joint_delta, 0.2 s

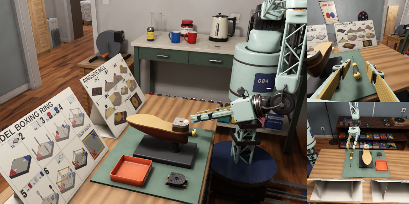R joints 17 62 109 -72 67 4, 557 -469 926, -46 -78 -42, -79 58 -21, 61. Torso joints 229. Base. Camera 1602 -733 1505, -90 5 -43, 6 100 1

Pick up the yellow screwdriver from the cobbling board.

R485548505436565494500
